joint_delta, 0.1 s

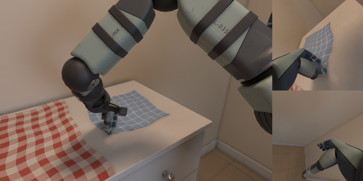R joints 147 -14 50 60 57 -38 -11, 560 49 1211, 0 0 -100, 100 0 0, 81, tips 13 -10 103, 18 89 104, 3 90 105, -11 90 102. L joints 153 42 -86 104 -66 -16 -62, 252 573 962, 1 1 -100, -99 11 -1, 15, tips 13 -20 104, 13 -58 105, 6 -37 62, -9 -34 55. Torso joints 733. Camera -224 427 1317, 90 13 -42, 15 -99 1

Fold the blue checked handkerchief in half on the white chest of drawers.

R499497498496500497499500 L499504502498502501500497t500498500i500503499m500500500r500500500
